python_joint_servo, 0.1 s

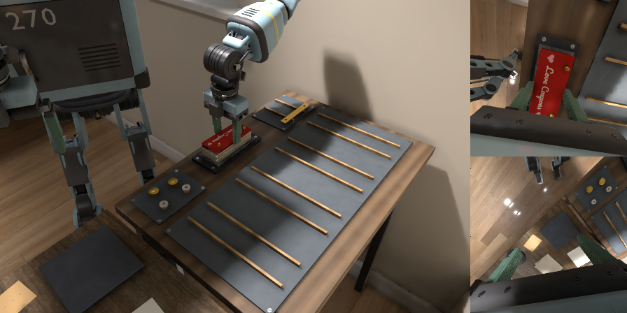R joints 98 27 -82 106 -94 96 -101, 425 -80 254, 0 0 -100, 0 100 0, 110. L joints 32 77 -60 136 49 -73 1, 229 332 51, 0 1 -100, 87 50 0, 57. Torso joints 488. Base. Camera 976 110 627, -73 24 -64, 32 95 -2
right.servo_j([1.710, 0.465, -1.435, 1.859, -1.648, 1.680, -1.759])
right.gripper.move(0.110)
left.servo_j([0.557, 1.345, -1.054, 2.372, 0.852, -1.271, 0.021])
left.gripper.move(0.057)
torso.move(0.488)
base.move(0.000, 0.000, 0.000)

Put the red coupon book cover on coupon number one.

left.servo_j([0.557, 1.349, -1.053, 2.369, 0.862, -1.260, 0.015])
left.gripper.move(0.072)
